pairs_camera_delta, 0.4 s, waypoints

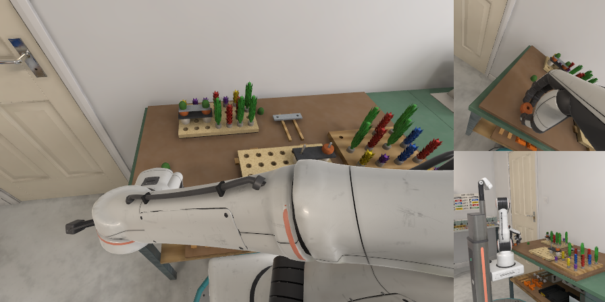R -193 161 615, -1 62 79, -10 -78 61, 26, tips 21 41 176, 34 88 178, 9 87 177, -14 57 86, -30 57 78. Base. Camera 629, 0 -65 -76

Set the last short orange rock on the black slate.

position x=+24 y=-82 z=-6 rotation rx=-0.1 ry=-1.2 rz=-1.4 grip=-15 thumb thumb_x=+2 thumb_y=+18 thumb_z=-5 index index_x=-1 index_y=-10 index_z=-3 middle middle_x=+0 middle_y=-7 middle_z=-3 ring ring_x=+0 ring_y=+2 ring_z=-6 little little_x=-1 little_y=+2 little_z=-5 | base forward=+0 left=+0 turn_left=+0.0
